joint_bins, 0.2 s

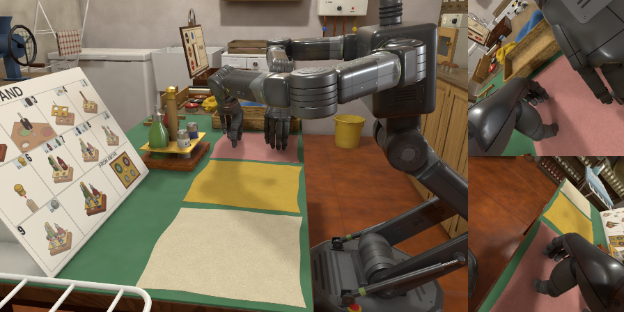R joints 95 10 -97 106 79 -47 10, 346 148 17, 0 0 -100, 0 100 0, 52, tips 15 13 124, 21 80 125, 4 80 125, -12 81 122, -28 83 109. L joints 90 48 -87 95 112 -61 -51, 488 145 17, 0 0 -100, 1 100 0, 52, tips 15 -14 124, 21 -80 125, 4 -81 125, -12 -81 122, -27 -82 109. Torso joints 194. Base. Camera 332 1235 385, 14 -92 -36, -99 -15 0

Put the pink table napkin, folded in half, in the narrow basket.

127 128 127 127 127 129 127 140 128 128 128 128 128 128 128 128 128 128 128 128 128 128 128 127 128 128 128 127 129 128 137 128 128 128 128 128 128 128 128 128 128 128 128 128 128 128 128 128 128 128
